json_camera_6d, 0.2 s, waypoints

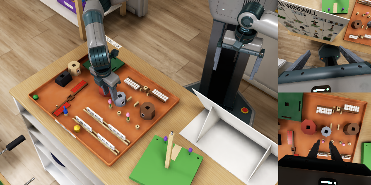R -124 10 1479, 9 56 83, 74 51 -43, 40. L 360 -83 1299, 0 64 77, -93 -28 23, 128. Base. Camera 2042, 1 -64 -77
{"right": {"position": [-0.124, 0.010, 1.479], "rotation": [0.664, -0.652, 0.366, 0.742, 0.514, -0.430], "gripper": 0.040}, "left": {"position": [0.360, -0.083, 1.299], "rotation": [-0.364, 0.712, -0.600, -0.931, -0.281, 0.231], "gripper": 0.128}, "base": [0.000, 0.000, 0.000]}

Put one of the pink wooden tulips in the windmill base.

{"right": {"position": [-0.130, 0.014, 1.494], "rotation": [0.664, -0.651, 0.366, 0.742, 0.516, -0.428], "gripper": 0.039}, "left": {"position": [0.360, -0.083, 1.299], "rotation": [-0.364, 0.712, -0.600, -0.931, -0.281, 0.231], "gripper": 0.128}, "base": [0.000, 0.000, 0.000]}
